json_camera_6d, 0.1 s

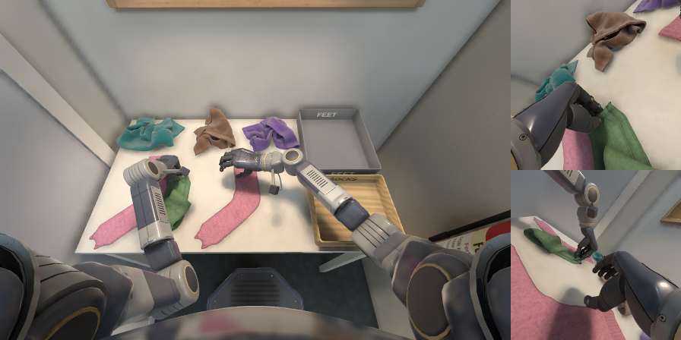R -89 7 754, -56 34 76, -80 -45 -39, 50, tips 15 14 125, 21 79 126, 4 79 125, -13 80 122, -27 82 110. L -299 22 800, -1 52 85, 4 85 -52, 2, tips 15 -34 125, 22 -50 126, 3 -51 126, -13 -47 122, -28 -49 109. Base. Head 0 58. Camera 1508, 0 -53 -85
{"right": {"position": [-0.089, 0.007, 0.754], "rotation": [-0.206, 0.829, -0.520, -0.803, -0.447, -0.395], "gripper": 0.050, "thumb": [0.015, 0.014, 0.125], "index": [0.021, 0.079, 0.126], "middle": [0.004, 0.079, 0.125], "ring": [-0.013, 0.080, 0.122], "little": [-0.027, 0.082, 0.110]}, "left": {"position": [-0.299, 0.022, 0.800], "rotation": [0.999, -0.028, 0.025, 0.037, 0.851, -0.523], "gripper": 0.002, "thumb": [0.015, -0.034, 0.125], "index": [0.022, -0.050, 0.126], "middle": [0.003, -0.051, 0.126], "ring": [-0.013, -0.047, 0.122], "little": [-0.028, -0.049, 0.109]}, "base": [0.000, 0.000, 0.000], "head": [-0.001, 1.012]}

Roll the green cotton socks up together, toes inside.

{"right": {"position": [-0.090, 0.007, 0.754], "rotation": [-0.206, 0.829, -0.521, -0.803, -0.447, -0.394], "gripper": 0.050, "thumb": [0.015, 0.014, 0.125], "index": [0.021, 0.079, 0.126], "middle": [0.004, 0.080, 0.125], "ring": [-0.013, 0.080, 0.122], "little": [-0.027, 0.082, 0.110]}, "left": {"position": [-0.297, 0.017, 0.788], "rotation": [0.999, -0.029, 0.024, 0.037, 0.860, -0.509], "gripper": 0.000, "thumb": [0.017, -0.057, 0.117], "index": [0.020, -0.040, 0.122], "middle": [0.004, -0.044, 0.123], "ring": [-0.013, -0.047, 0.122], "little": [-0.028, -0.049, 0.109]}, "base": [0.000, 0.000, 0.001], "head": [-0.001, 1.012]}
